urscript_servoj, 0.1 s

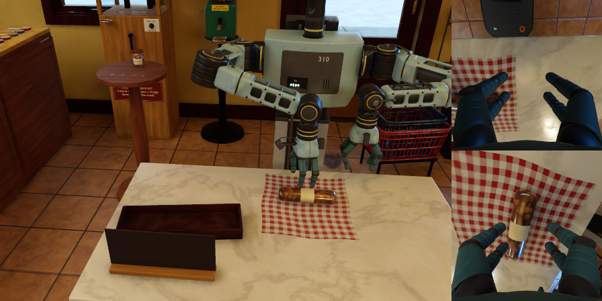R joints 101 19 -107 106 -84 74 71, 394 -10 930, 1 1 -100, -97 -25 -1, 63, tips 19 -40 131, 19 40 131, -19 40 131, -19 -40 131. L joints 85 60 -93 141 83 -87 -8, 307 164 936, 0 0 -100, -1 100 0, 57, tips 19 37 131, 19 -37 131, -19 -37 131, -19 37 131. Torso joints 702. Base. Camera 1441 -95 1606, -86 -12 -50, -14 99 0
servoj([1.7570, 0.3395, -1.8732, 1.8576, -1.4735, 1.2862, 1.2309]) # right
rq_move(110) # right
set_thumb([0.019, -0.040, 0.131]) # right
set_index([0.019, 0.040, 0.131]) # right
set_middle([-0.019, 0.040, 0.131]) # right
set_ring([-0.019, -0.040, 0.131]) # right
servoj([1.4905, 1.0459, -1.6300, 2.4663, 1.4417, -1.5236, -0.1345]) # left
rq_move(124) # left
set_thumb([0.019, 0.037, 0.131]) # left
set_index([0.019, -0.037, 0.131]) # left
set_middle([-0.019, -0.037, 0.131]) # left
set_ring([-0.019, 0.037, 0.131]) # left
set_torso([0.702])
set_base([0.000, 0.000, 0.0000])

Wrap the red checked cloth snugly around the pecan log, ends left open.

servoj([1.7811, 0.4530, -1.8804, 2.0518, -1.5072, 1.2940, 0.8947]) # right
rq_move(111) # right
set_thumb([0.019, -0.041, 0.131]) # right
set_index([0.019, 0.039, 0.131]) # right
set_middle([-0.019, 0.039, 0.131]) # right
servoj([1.4784, 0.9749, -1.6750, 2.4684, 1.3937, -1.5000, -0.0565]) # left
rq_move(123) # left
set_base([0.000, 0.000, -0.0001])
